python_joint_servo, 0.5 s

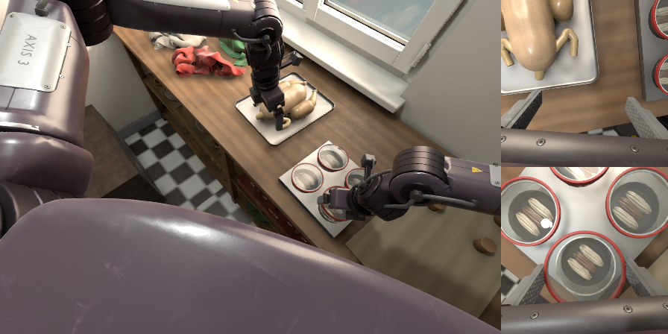R joints 93 47 -119 128 -59 -29 150, 380 -148 85, 27 7 -96, 24 -97 0, 99. L joints 103 29 -115 87 -62 10 102, 562 118 160, 12 -12 -99, -73 -68 0, 110. Torso joints 749. Base. Camera 117 21 661, 44 16 -89, 34 -94 0
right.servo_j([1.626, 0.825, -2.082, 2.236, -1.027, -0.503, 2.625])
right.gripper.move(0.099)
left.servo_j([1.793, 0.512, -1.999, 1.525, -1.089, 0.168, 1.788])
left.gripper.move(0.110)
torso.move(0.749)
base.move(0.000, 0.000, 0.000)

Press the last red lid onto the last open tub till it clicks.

right.servo_j([1.596, 0.821, -2.094, 2.212, -0.995, -0.527, 2.595])
right.gripper.move(0.090)
